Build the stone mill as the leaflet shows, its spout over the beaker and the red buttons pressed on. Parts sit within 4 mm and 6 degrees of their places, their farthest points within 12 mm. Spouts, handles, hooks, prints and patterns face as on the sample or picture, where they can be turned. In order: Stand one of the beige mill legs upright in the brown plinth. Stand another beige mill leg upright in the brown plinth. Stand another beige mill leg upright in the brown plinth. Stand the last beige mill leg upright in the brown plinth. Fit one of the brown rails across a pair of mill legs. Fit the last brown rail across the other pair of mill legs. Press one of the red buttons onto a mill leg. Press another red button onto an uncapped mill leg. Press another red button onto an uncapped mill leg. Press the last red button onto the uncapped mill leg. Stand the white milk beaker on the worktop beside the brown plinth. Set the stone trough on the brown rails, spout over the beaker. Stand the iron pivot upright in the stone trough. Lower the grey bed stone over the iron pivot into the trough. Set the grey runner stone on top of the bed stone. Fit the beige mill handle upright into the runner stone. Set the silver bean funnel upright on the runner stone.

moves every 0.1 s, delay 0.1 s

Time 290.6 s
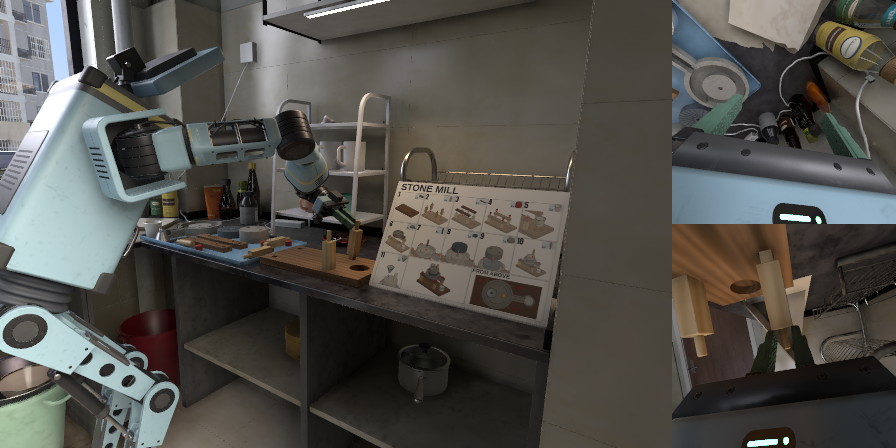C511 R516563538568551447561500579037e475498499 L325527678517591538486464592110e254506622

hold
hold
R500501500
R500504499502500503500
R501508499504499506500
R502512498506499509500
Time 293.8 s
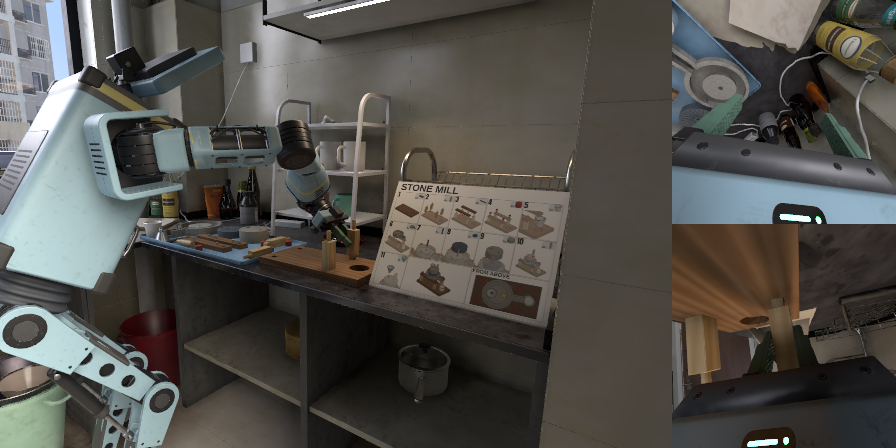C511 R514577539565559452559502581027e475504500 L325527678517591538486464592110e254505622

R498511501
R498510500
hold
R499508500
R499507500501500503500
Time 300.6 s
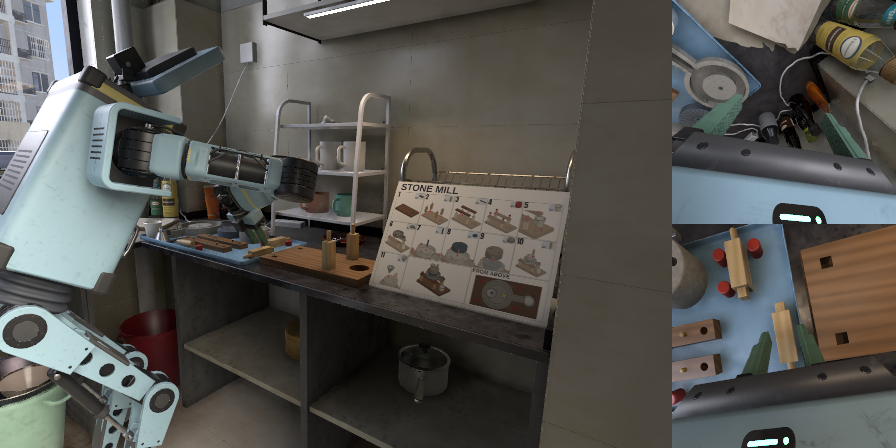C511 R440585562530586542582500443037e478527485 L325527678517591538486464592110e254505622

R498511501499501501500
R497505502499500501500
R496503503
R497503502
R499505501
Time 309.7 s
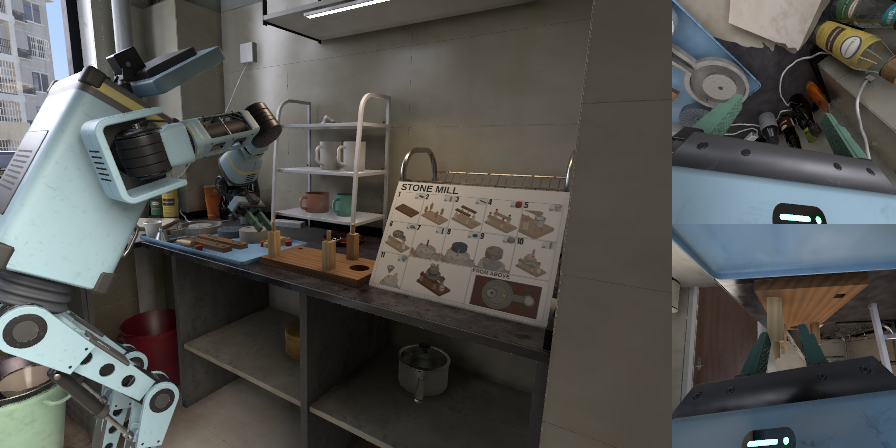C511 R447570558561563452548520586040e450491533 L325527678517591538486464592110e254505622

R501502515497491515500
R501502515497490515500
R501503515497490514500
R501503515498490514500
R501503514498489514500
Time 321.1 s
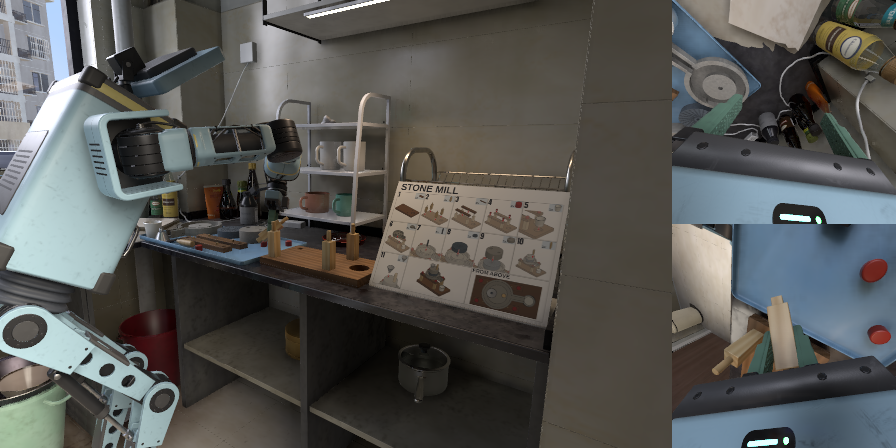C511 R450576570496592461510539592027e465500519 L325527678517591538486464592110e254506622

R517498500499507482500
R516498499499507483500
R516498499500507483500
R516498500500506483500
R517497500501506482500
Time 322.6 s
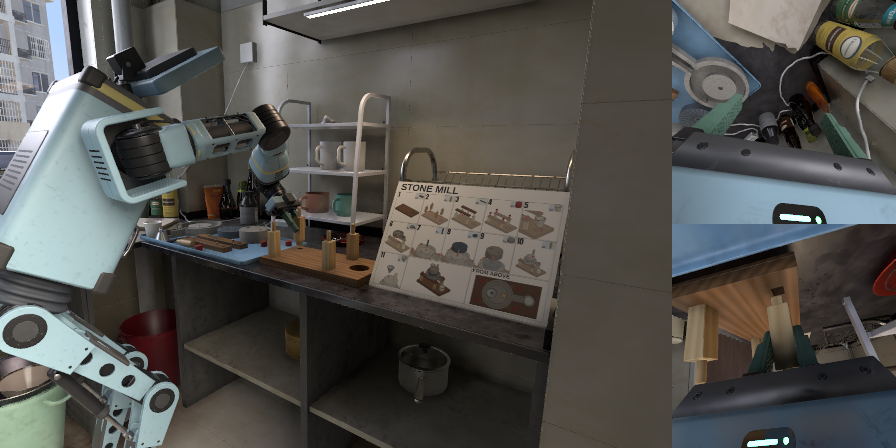C511 R473573568557571458559501581027e455492528 L325527678517591538486464592110e254506622

hold
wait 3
R500503501500501500500
R500506501
R500508501
R500510501
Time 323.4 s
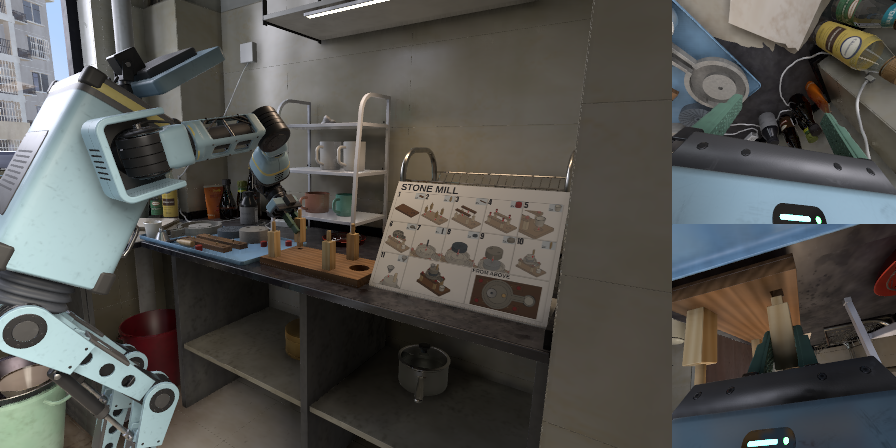C511 R474575569556571457560501580027e455494529 L325527678517591538486464592110e254506622

R500510501
R500510500e502510500
R500511500e504512498
R501513499e505515498
R501515499501500502500e504511498
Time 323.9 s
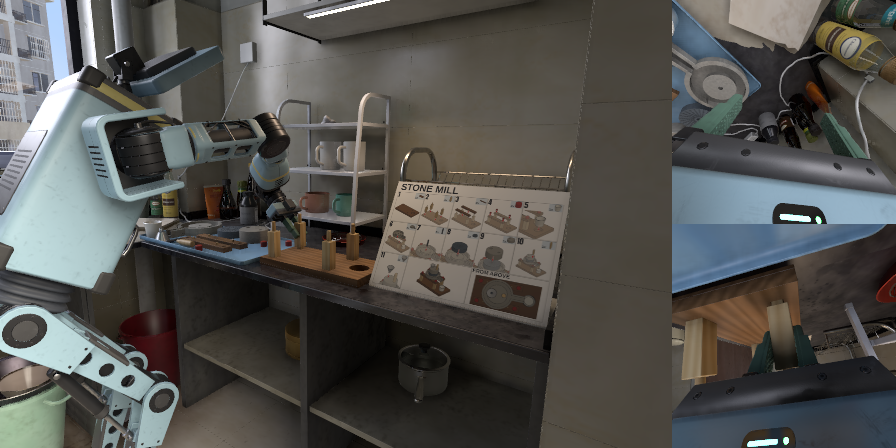C511 R473579569557570457560500580027e456499529 L325527677517591538486464592110e254505622

R501516499e503509498
R501514499e501507500
R501515499e501508500
hold
hold
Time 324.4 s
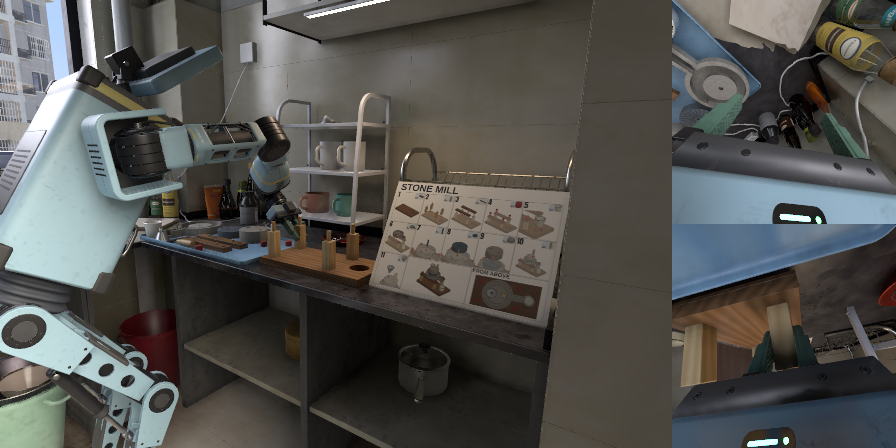C511 R474580569557570457560500580027e456501529 L325527677517591538486464592110e254505622

hold
R501509499
R501504500501500502519
R500503500
R500502500
hold
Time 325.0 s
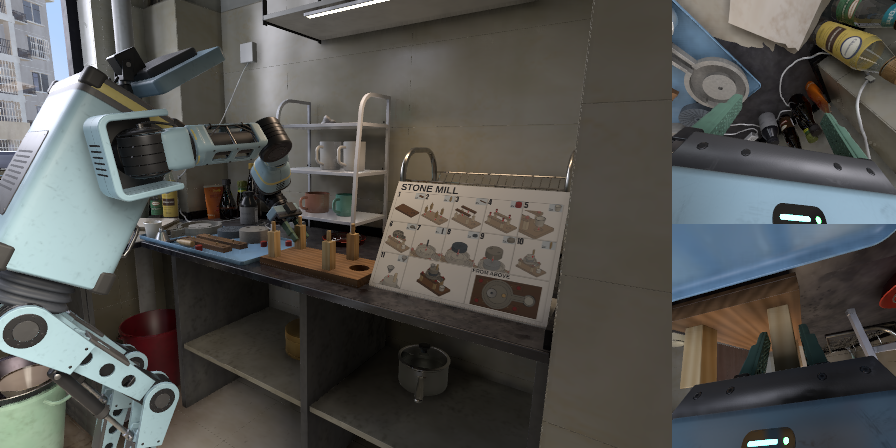C511 R474581569556571457560501580046e457500528 L325527678517591538486464592110e254506622

hold
R498497502
R496492504
R491484507
R485478510
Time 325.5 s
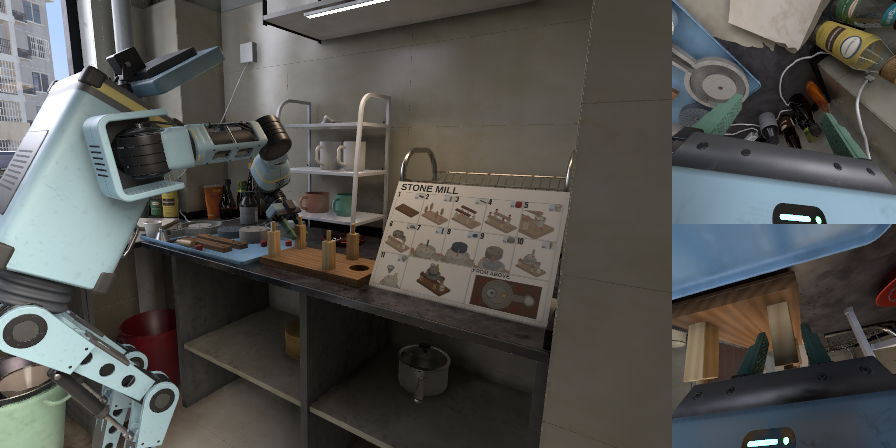C511 R472577571556572458560500580046e456498529 L325527678517591538486464592110e254505622

R477477513501500502500
R470480514503500504503
R461488513505500507500
R453496513506500509500
R448501513508500511500
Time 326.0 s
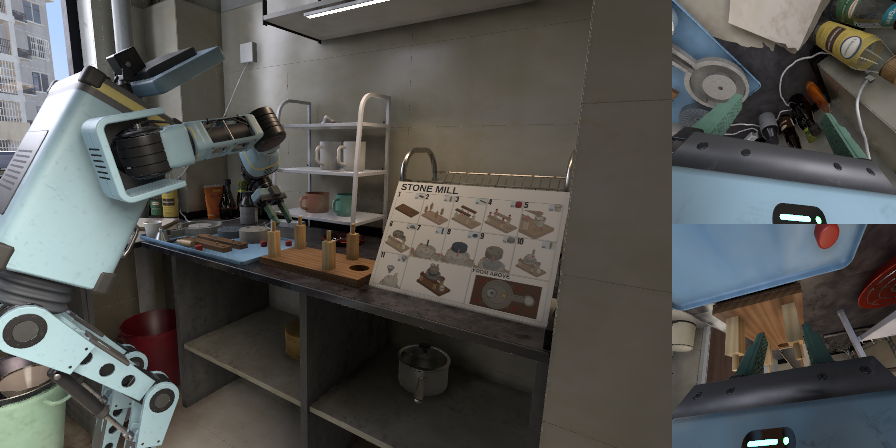C511 R453568578548579463560501580049e451493532 L325527678517591538486464592110e254505622

R447503513509500512500
R447504513509500512500e492499506
R446504513509500512500
R446504513509500513500
R447505513508499513500
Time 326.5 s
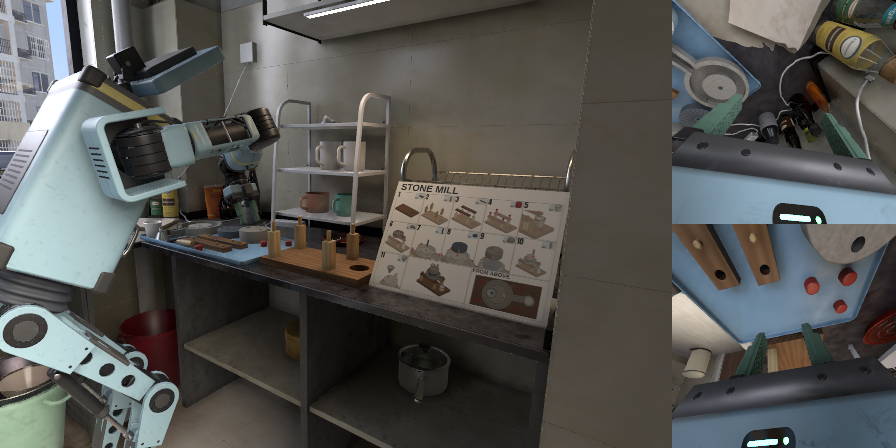C511 R423570585528593478560501580049e447494535 L325527678517591538486464592110e254505622

R447506513508499512500
R447506513509500512500
R448508513509500512500
R450510512509500512500
R457511510508500510500
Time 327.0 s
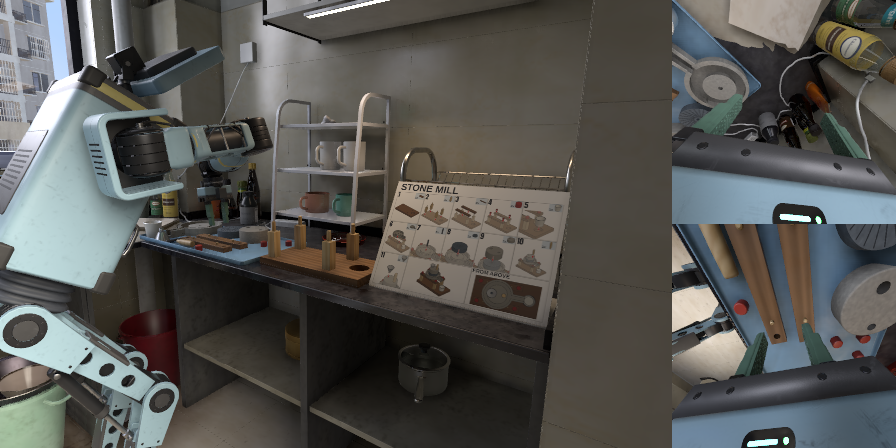C511 R394574592506600494559501581049e441500540 L325527678517591538486464592110e254505622

R468511508506500508500
R481508505504500505500
R492505503502500502500
R497503501
hold
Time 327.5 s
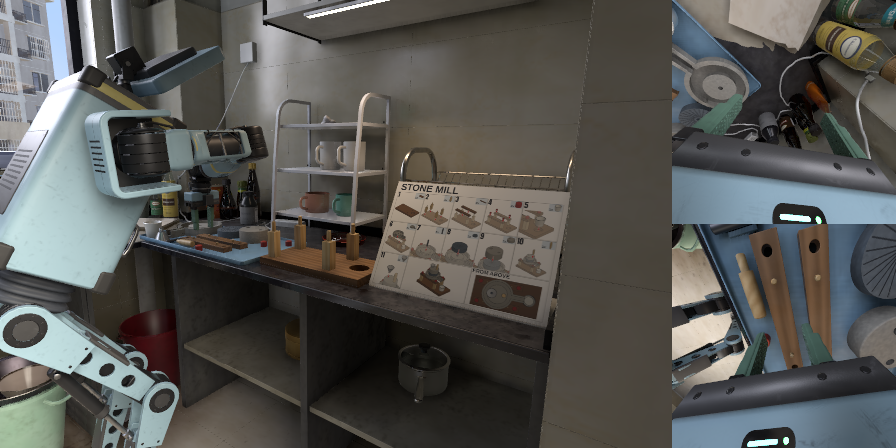C511 R384578594499600500559501581049e439504542 L325527678517591538486464592110e254505622

hold
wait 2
R501503499
R501508499
R502515499e499504501
R502520498500500499500
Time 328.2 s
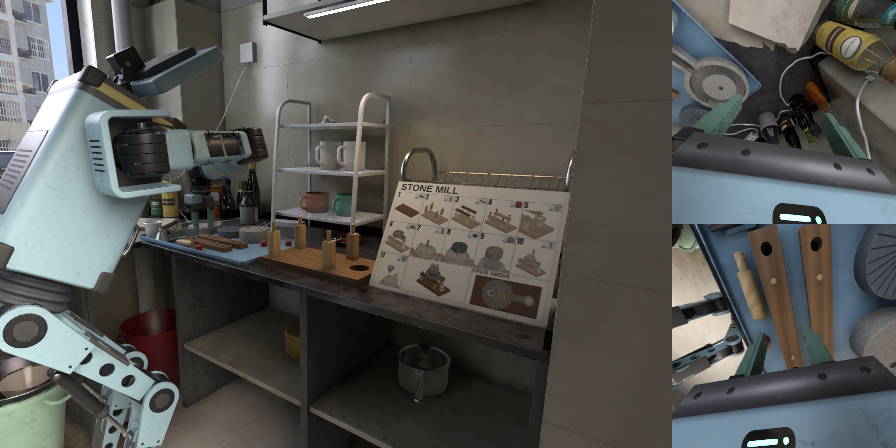C511 R384582594499600500559501581049e439505542 L325527678517591538486464592110e254505622

R502522498
R501521499
R501518499
R500515500
R500509500
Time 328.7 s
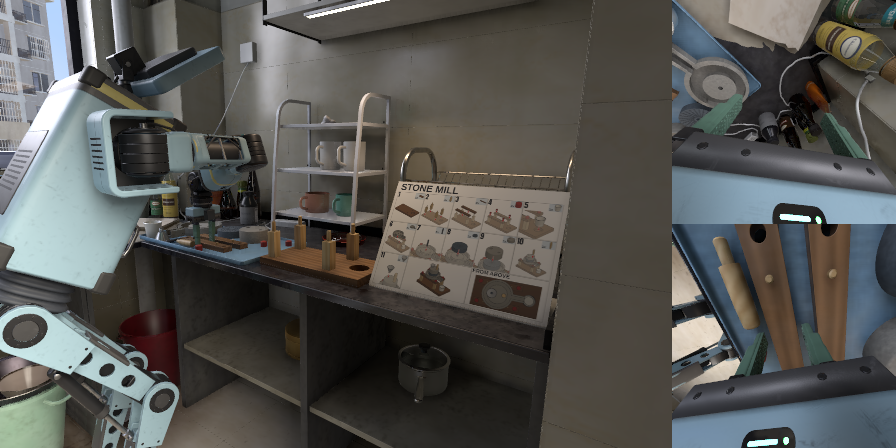C511 R385592594499600500559500581049e438511543 L325527678517591538486464592110e254505622

R500504500
R500502500
hold
hold
R500500500500500500460
R500500500500500500460
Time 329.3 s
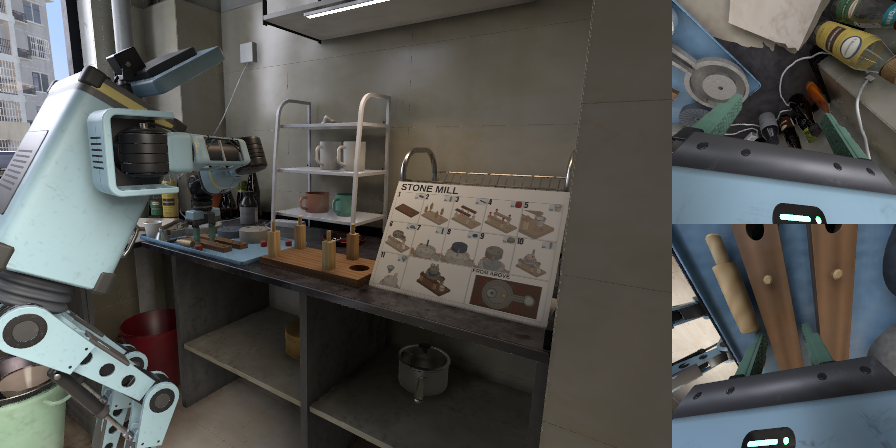C511 R385593594499600500559500581049e438512543 L325527678517591538486464592110e254505622

R500500500500500500460
R500500500500500500490
R500500500500500500490
R500500500500500500490
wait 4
R500495500
R500488499
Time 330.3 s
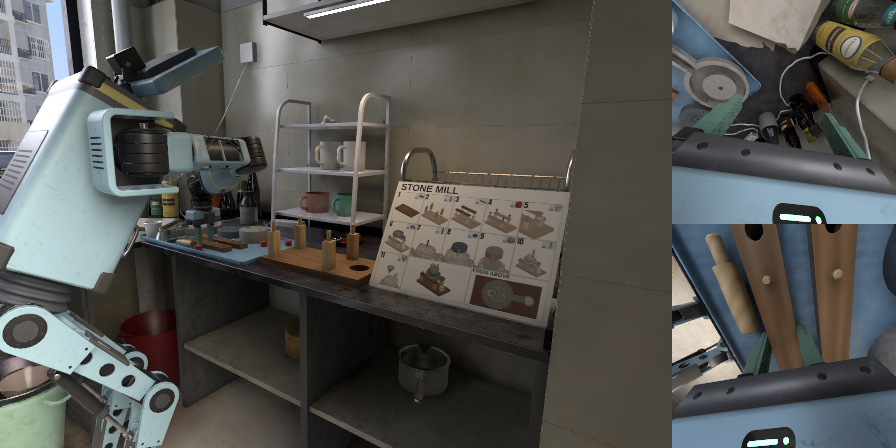C511 R385593594499600500559500581035e438511543 L325527678517591538486464592110e254505622

R502477499
R506466497
R514460492
R522460487
R531464482
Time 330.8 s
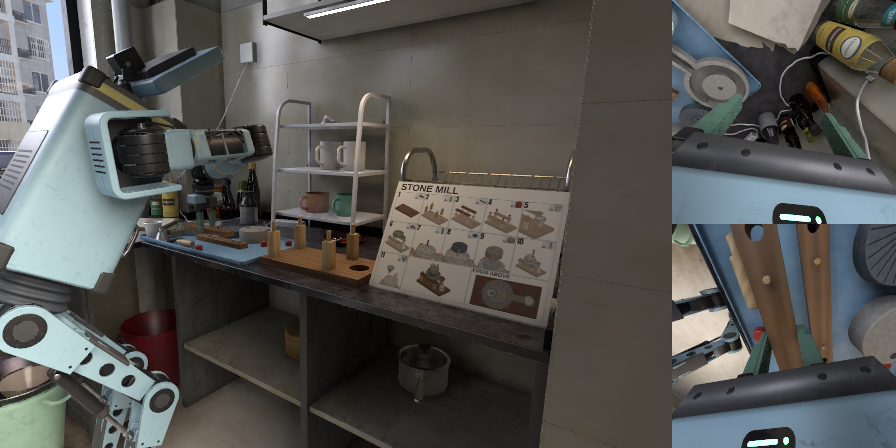C511 R391575590500600501559500581035e445501538 L325527678517591538486464592110e254505622

R538471479
R543476476e533482467
R544481475e530485465
R546485474e530488461
R547488473e529493458
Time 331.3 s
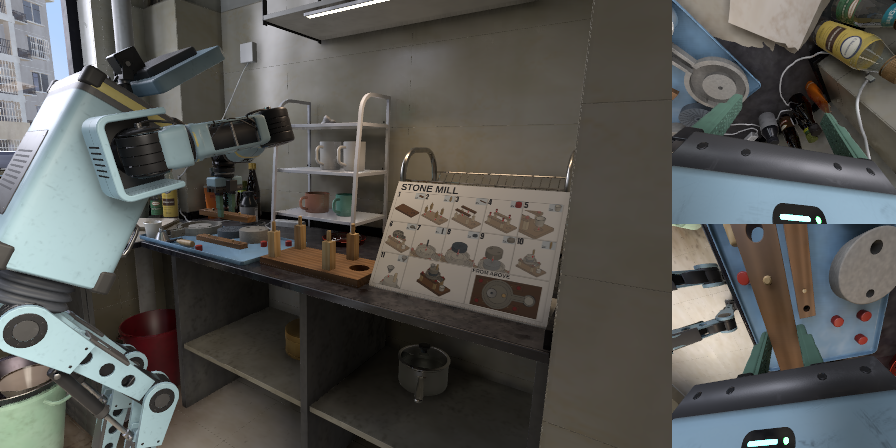C511 R414563577499600501559500581035e463492519 L325527678517591538486464592110e254505622

R547488473
R548490473499500499500
R548492474
R548493473
R547494473e514500455
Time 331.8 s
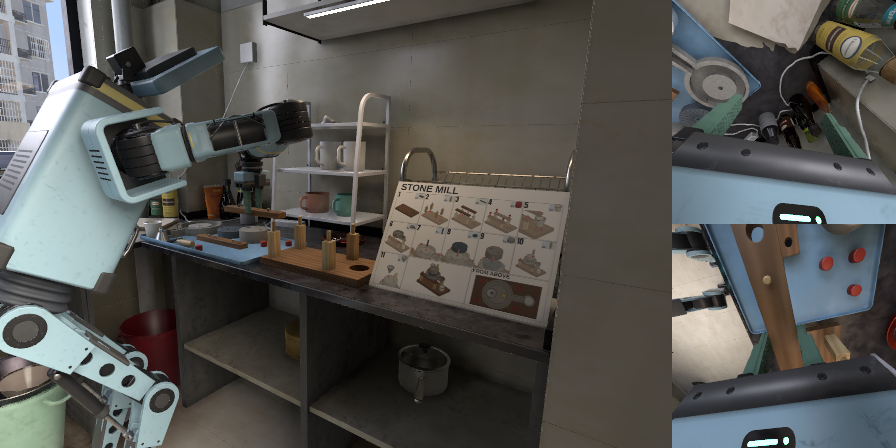C511 R440557562499600500559500581035e476491494 L325527678517591538486464592110e254505622

R547494473e510500458
R548495473499500500500e508503459
R547496473e505503463
R548497473
R547497473
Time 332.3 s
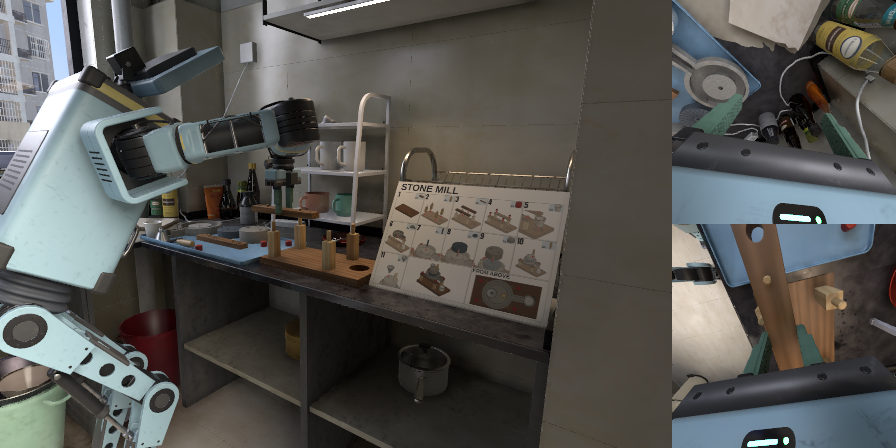C511 R467555548499600500559501581035e480493471 L325527678517591538486464592110e254505622

R541498476
R533499481
R521499488
R510499494
R504500498
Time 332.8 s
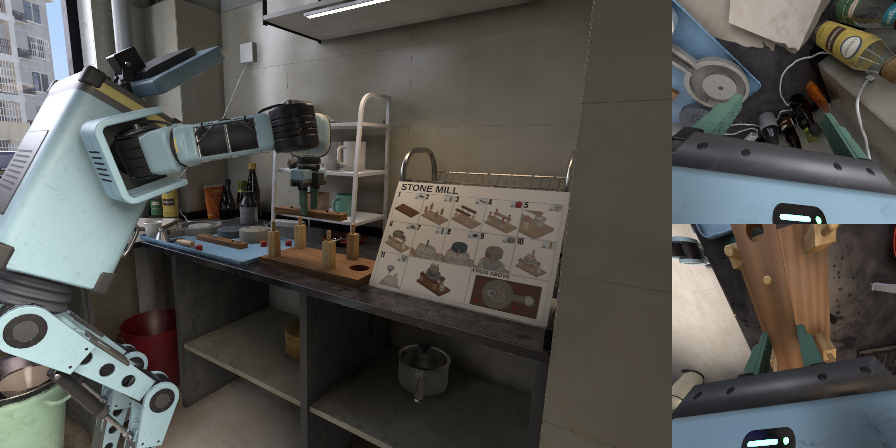C511 R482554539499600500559501581035e480495461 L325527678517591538486464592110e254505622

hold
hold
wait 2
R495501496
R491502490
R487504485e498500486
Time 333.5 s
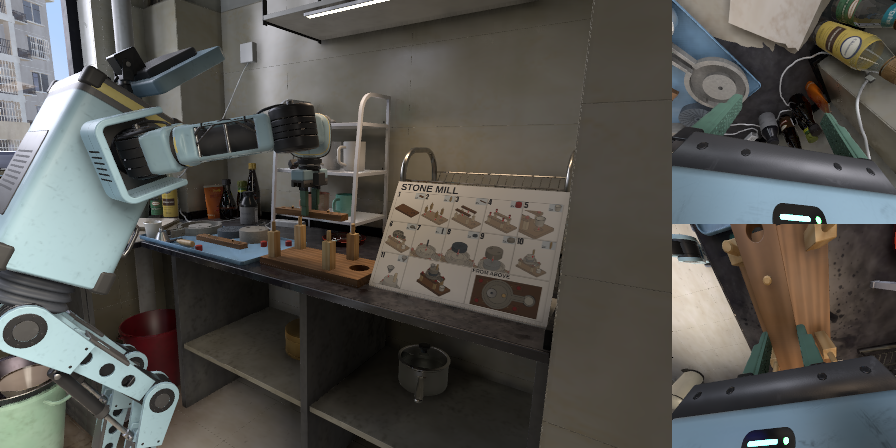C511 R481555537499600500559501581035e480496459 L325527678517591538486464592110e254505622

R484505483e497499485
R487507487 Le500500500
R493508493
R497509497
R499511499
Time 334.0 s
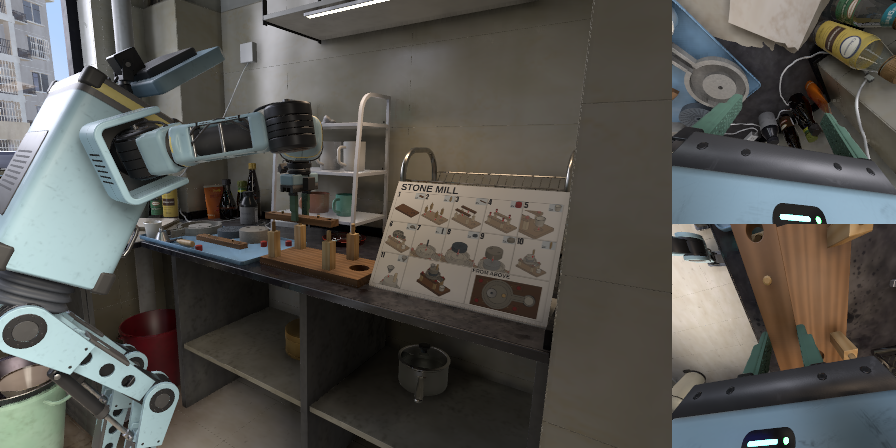C511 R475559531499600500559501581035e479496454 L325527678517591538486464592110e254505622

R500509500
R500510500
R500513499499500500500
R500514500
R500513500
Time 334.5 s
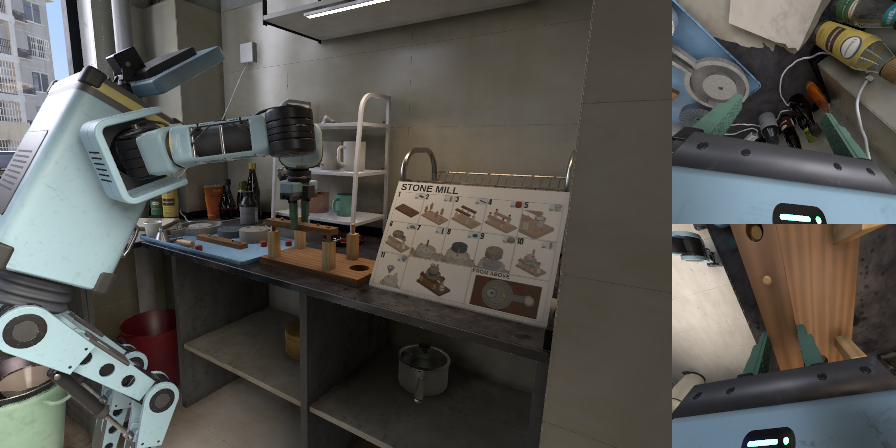C511 R475564531499600500559501581036e479498454 L325527678517591538486464592110e254505622

R500510500
hold
hold
hold
R500505499
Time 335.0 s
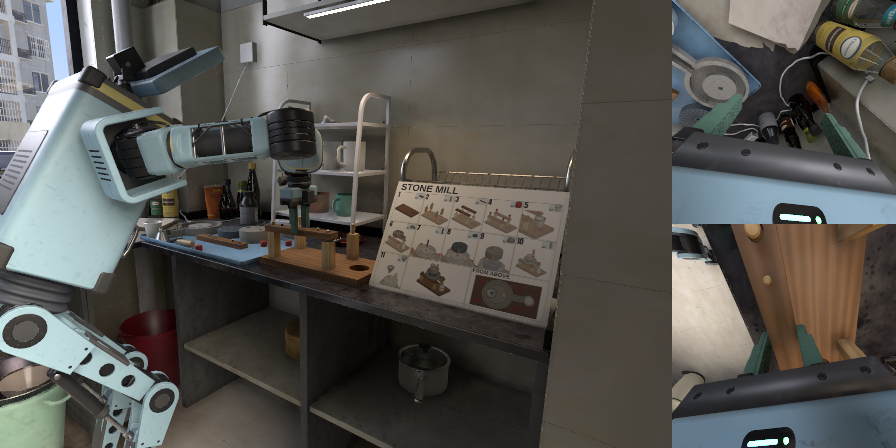C511 R475567531499600499559501581035e479499455 L325527678517591538486464592110e254505622

R500507499
R501509499
R500512499
R501514499
R501516499
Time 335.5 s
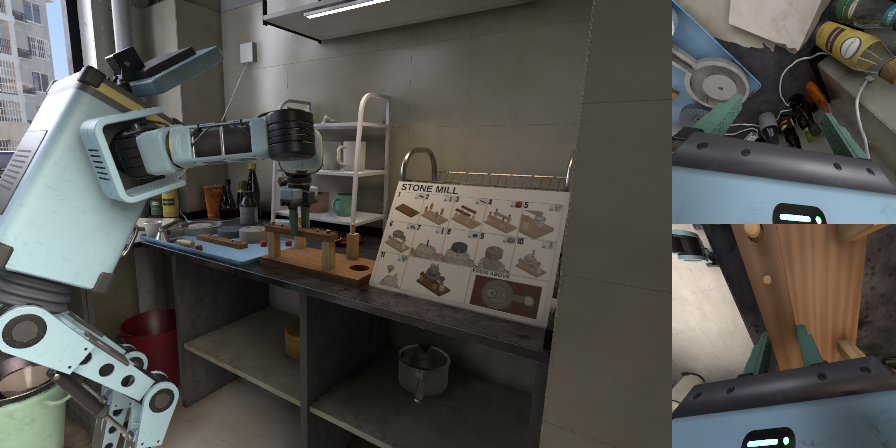C511 R475567531498600501559501581036e479500454 L325527677517591538486464592110e254505622

hold
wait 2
R500508499
R500504500499500500510
R500502500
hold
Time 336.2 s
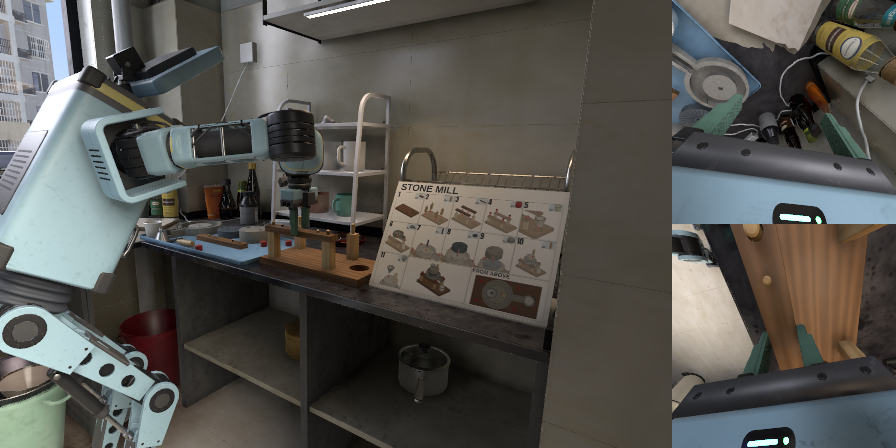C511 R475568531498600500559501581045e479500455 L325527678517591538486464592110e254506622

R500500500500500499500
R500498499
R500491499
R500484500
R500487500
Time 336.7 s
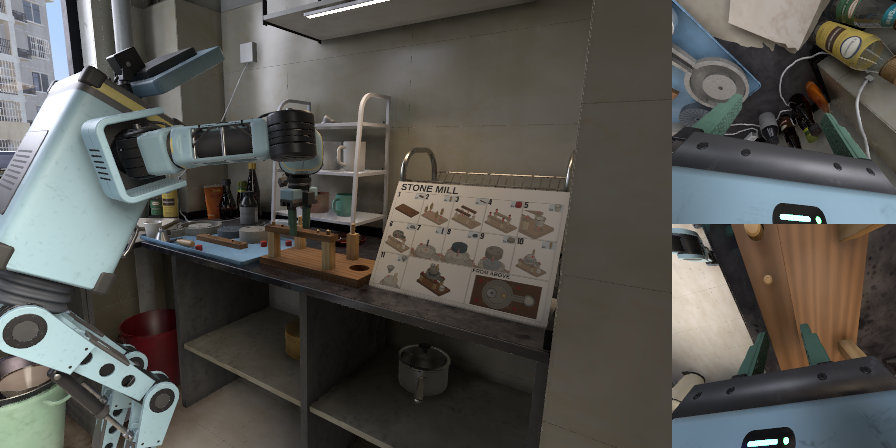C511 R475566531499600500559501581045e479499454 L325527678517591538486464592110e254505622

hold
hold
R500501500500500500460
R500501500500500500460
R500500500500500500460
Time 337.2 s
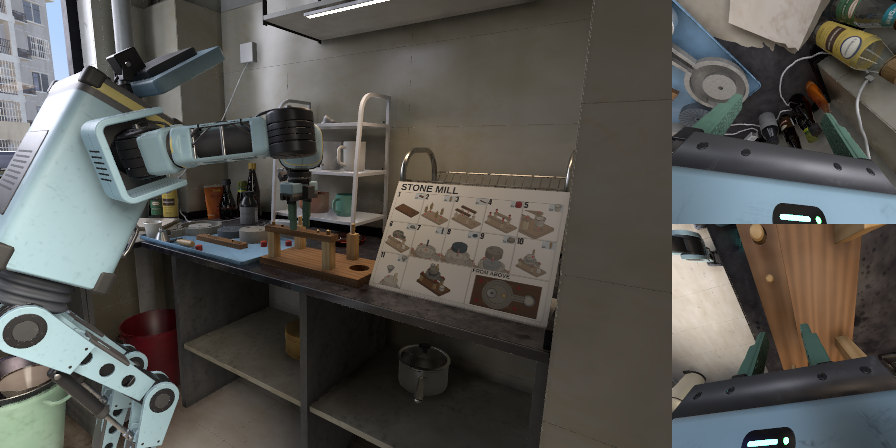C511 R475563531499600500559501581036e479498454 L325527678517591538486464592110e254505622

R500500500500500500472
hold
hold
R500501500
R500505500
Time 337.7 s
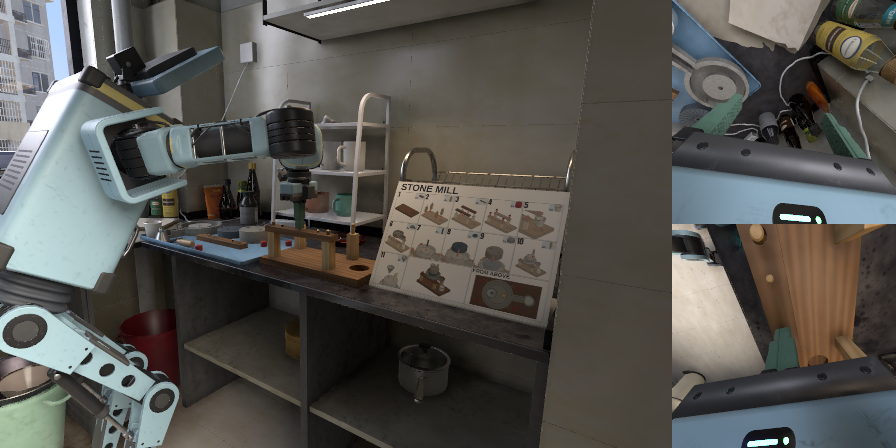C511 R475563531499600500559501581000e479499454 L325527678517591538486464592110e254505622

R500508500
R500510500
R500513500
R500518500
R500522500
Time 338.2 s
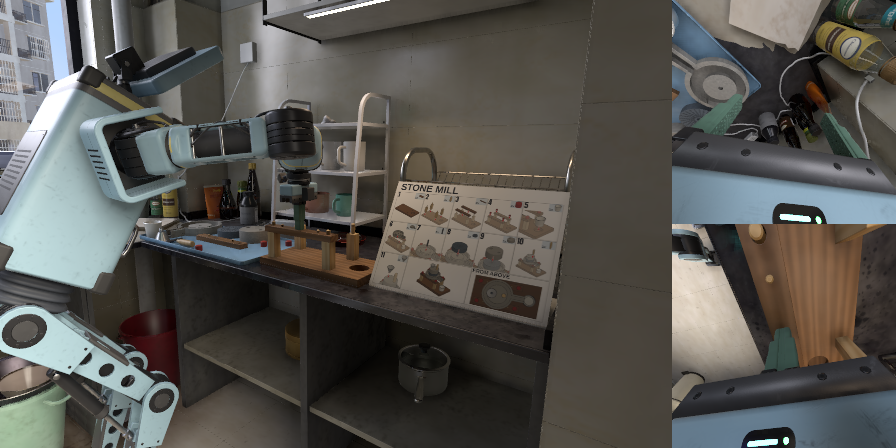C511 R475564531499600500559500581000e479499454 L325527677518591538486464592110e254505622

hold
R500523499
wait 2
R500518500
R500513500
R500504500
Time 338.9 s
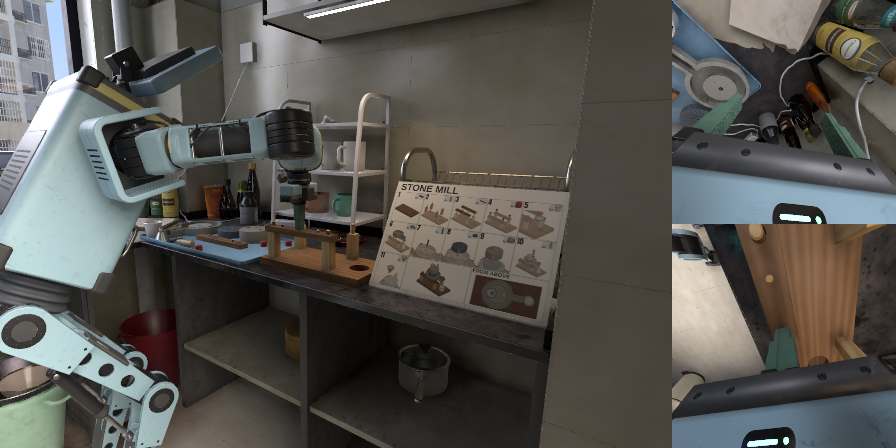C511 R475564531499600500559501581000e479499454 L325527677517591538486464592110e254506622

R500494500
R500488500
R500486500
R500492500
R500497500
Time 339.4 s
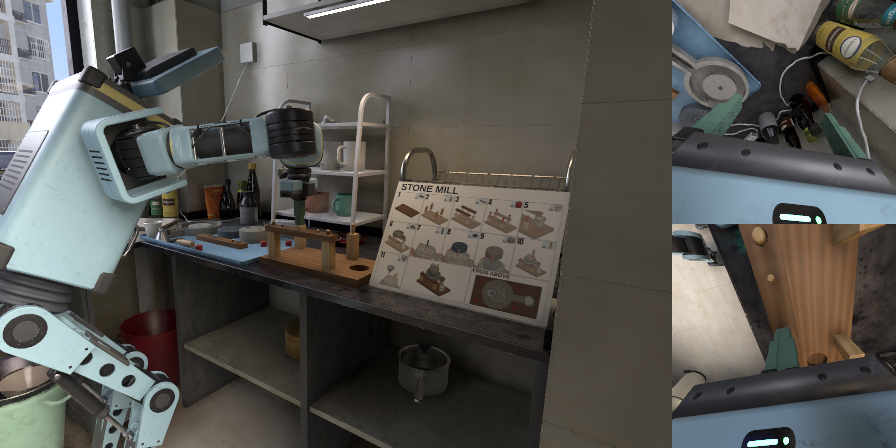C511 R475560531499600500559501581000e479498454 L325527678517591538486464592110e254505622

R500500500
hold
hold
B500498500
B500495499
B500490498
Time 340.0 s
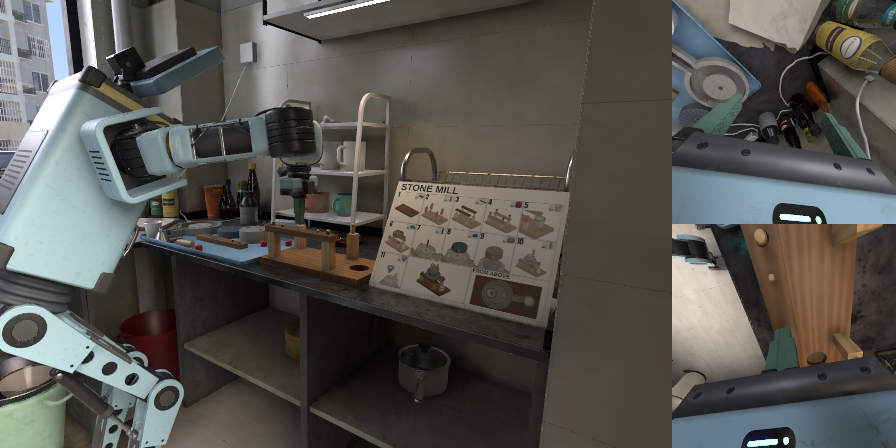C511 R475560530499600500559501581000e480498453 L326527677517591538486464592110e255505621

B500486497
B500483496
B500480495
B501477495
B501473494
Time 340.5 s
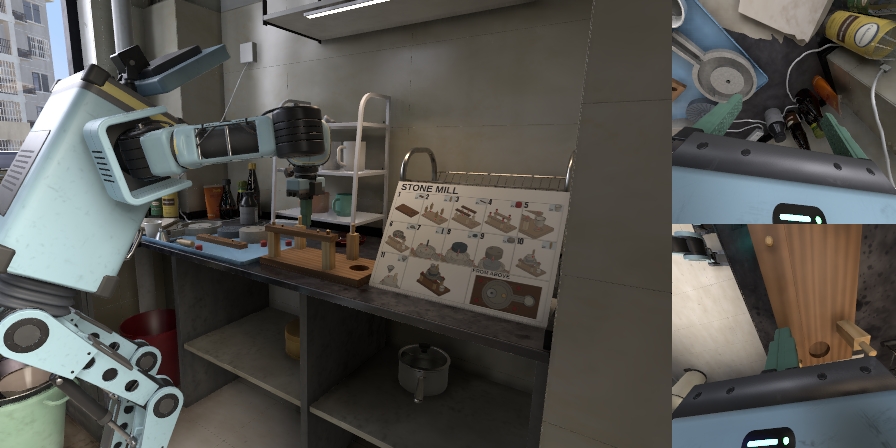C511 R482560522499600500560501580000e486498444 L335527671518591538487464592110e264505616

B500471494
B500469493
B500466493
B500465492
B500464492
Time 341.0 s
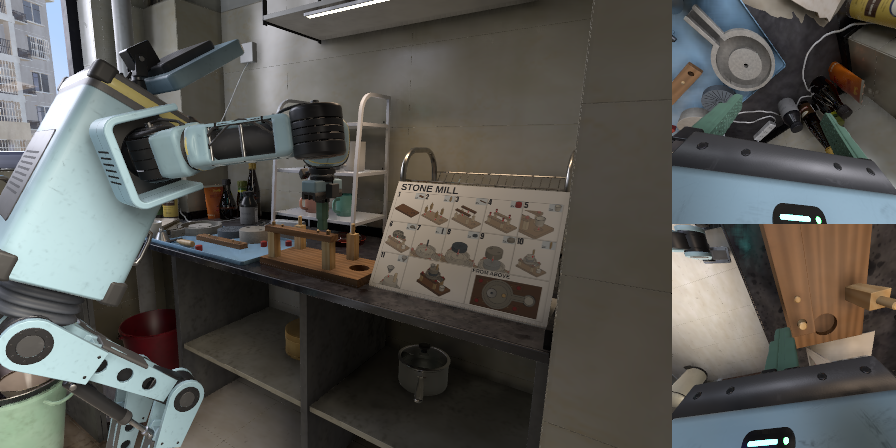C511 R495560506499600500562501579000e497498427 L351527659519591538490464593110e280505605

B501463492
B501462492
B500463492
B500463492
B500464492
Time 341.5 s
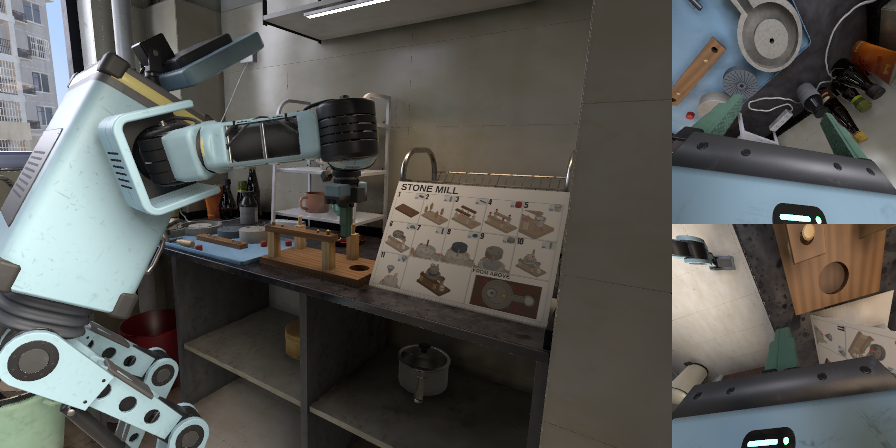C511 R510560487499600500564501577000e510498408 L372527644520591537493464593110e298505593

B500465492
B500466492
B500468493
B501470494
B501473494
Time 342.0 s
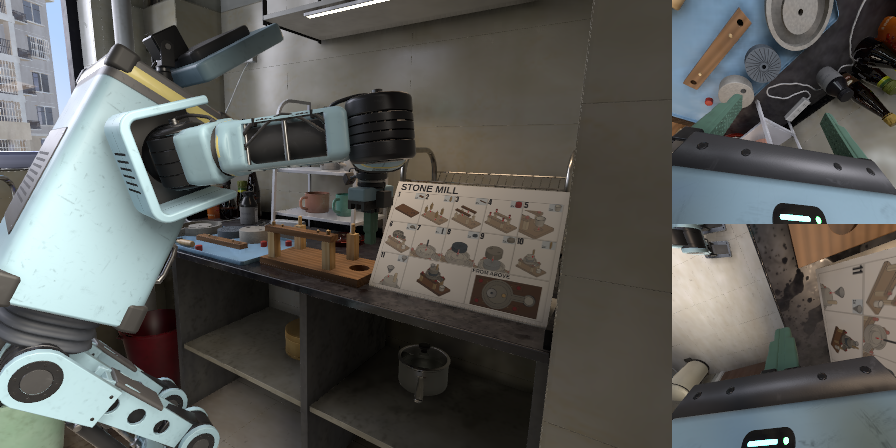C511 R523560469499600500567501575000e520498390 L389527630521591536495464593110e314505581

B500476494
B500479495
B500483496
B500486497
B500489498
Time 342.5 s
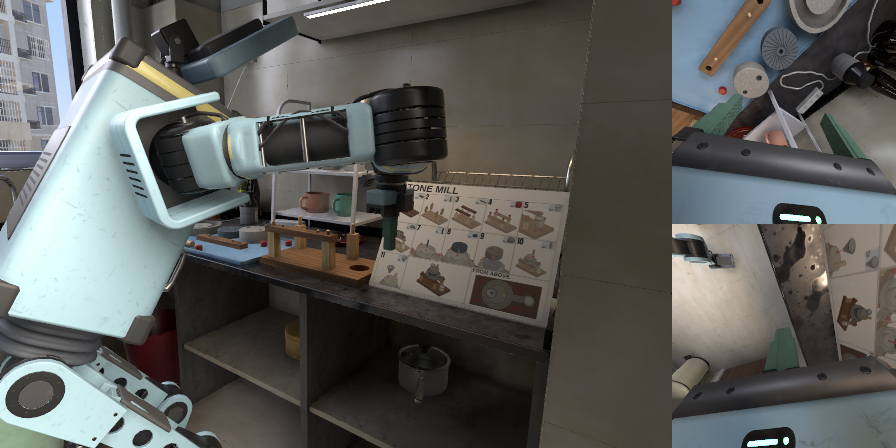C511 R531560457499600500568501573000e526498380 L400527621522591536497464593110e323505574

B500494499
B500498499
hold
hold
hold
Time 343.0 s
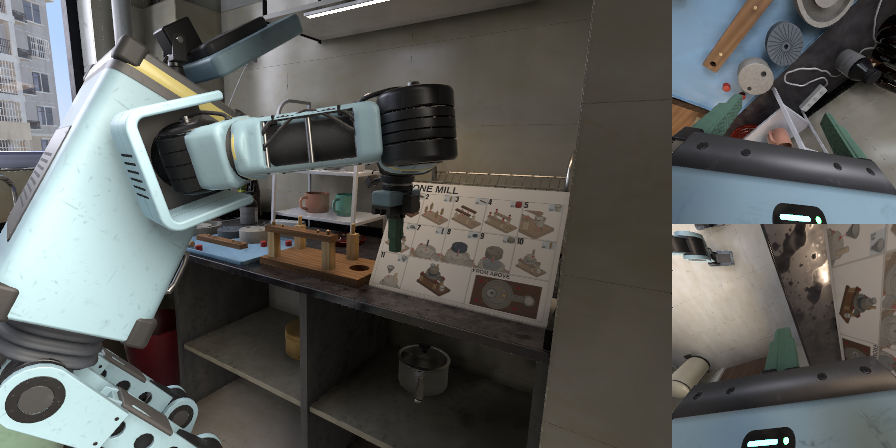C511 R532560455499600500568501573000e527498378 L402527619522591536498464593110e325505573

hold
R500497500500503500500 L498504495499502501500
R500494499500506500500 L495510490498504503460
R500490498500509500500 L493519485497507506460
R500487496500513500500 L492527481496510508460
